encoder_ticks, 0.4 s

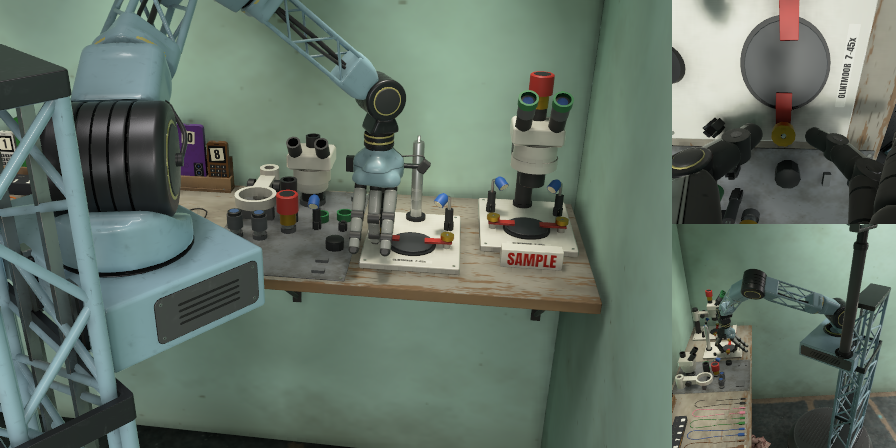R joints -50 64 -47 98 -119 -49 -63, 717 207 50, 0 0 -100, -80 -59 0, 48, tips 0 -37 176, 30 123 159, 0 35 178, -30 122 159. Torso joints 604. Base. Camera -305 -753 717, 62 66 -43, 73 -69 -1
1477,2771,1509,3163,698,1496,1336,48,0,-37,176,30,123,159,0,35,178,-30,122,159,604,0,0,2048

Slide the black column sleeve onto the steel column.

1428,2745,1464,3166,679,1453,1468,48,0,-37,176,30,125,157,0,35,177,-30,125,156,604,0,0,2048
